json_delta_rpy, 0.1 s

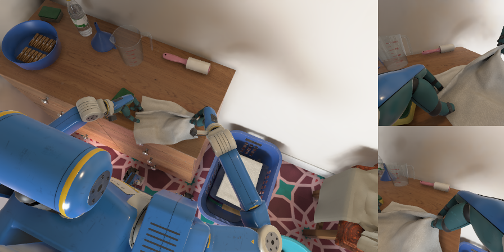R 475 -127 880, -2 59 -81, 100 7 2, 0, tips 19 34 126, 17 49 125, 6 45 62. L 431 97 814, 4 -59 -81, -100 -4 -2, 21, tips 17 -13 124, 16 -56 127, 6 -43 74. Base. Camera 104 -253 1791, 34 14 -93, 41 -91 2

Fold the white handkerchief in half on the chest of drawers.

{"left": {"grip": 0.20, "index": {"index_x": -0.2, "index_y": 1.2, "index_z": -0.8}}}
